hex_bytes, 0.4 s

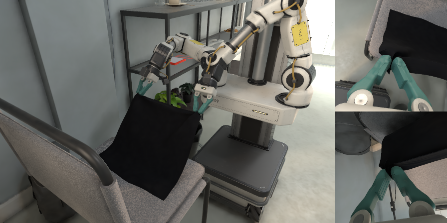R -122 414 916, -50 75 -45, 67 0 -74, 2. L 106 416 752, -37 75 -55, -83 0 55, 2. Camera 1075, -1 49 87, 100 2 0

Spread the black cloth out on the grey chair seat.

48180D4B77F077C7FEFFFB798034B97AF88B84CFE1
